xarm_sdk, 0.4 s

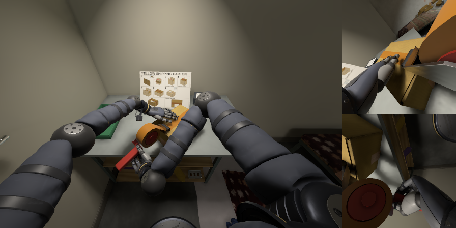R 457 20 913, 96 28 2, 3 -2 -100, 17, tips 14 27 124, 21 58 125, 4 61 126, -13 64 121, -28 65 110. L 614 -131 880, -1 -15 -99, 11 98 -15, 31, tips 56 -104 74, 27 -143 97, 4 -155 100, -18 -144 97, -40 -123 85. Base. Head -19 41. Camera 129 -28 1399, 71 -24 -66, -32 -95 0
right.set_servo_cartesian([457.1, 20.0, 913.4, -89.0, -1.8, -73.7])
right.set_gripper_position(152)
right.move_thumb(14.4, 27.3, 124.3)
right.move_index(20.7, 57.7, 125.3)
right.move_middle(3.7, 61.1, 125.8)
right.move_ring(-13.3, 64.0, 121.3)
right.move_little(-27.9, 65.2, 109.6)
left.set_servo_cartesian([614.3, -131.0, 880.3, -171.5, 0.1, 173.8])
left.set_gripper_position(272)
left.move_thumb(55.8, -103.5, 74.1)
left.move_index(26.5, -143.5, 97.0)
left.move_middle(4.5, -154.9, 100.3)
left.move_ring(-17.5, -144.4, 97.2)
left.move_little(-40.0, -122.6, 84.7)
base.move(0.0, 0.0, 0.0)
head.move(-18.8, 41.4)

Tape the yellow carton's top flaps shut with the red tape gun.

right.set_servo_cartesian([457.7, 21.0, 912.5, -89.5, -0.1, -73.8])
right.set_gripper_position(17)
right.move_thumb(28.4, 66.0, 106.4)
right.move_index(20.1, 48.8, 121.8)
right.move_middle(4.1, 56.8, 123.4)
right.move_ring(-13.2, 60.4, 120.2)
right.move_little(-28.9, 55.3, 107.7)
left.set_servo_cartesian([614.8, -129.7, 873.4, -171.8, 0.2, 173.5])
left.set_gripper_position(267)
left.move_index(26.6, -143.2, 97.4)
left.move_middle(4.6, -152.8, 102.8)
left.move_ring(-17.4, -144.2, 97.8)
left.move_little(-39.9, -123.0, 84.8)
base.move(0.0, -0.1, 0.0)
